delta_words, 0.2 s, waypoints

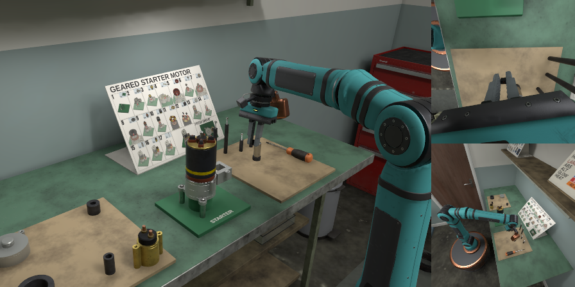R 141 535 1130, -9 99 -13, -82 0 57, 14. Base. Camera 654, 2 44 90, 100 -4 0

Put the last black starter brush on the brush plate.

R right 1 down 20 near 44 tipaway 0 close 14 B500500500
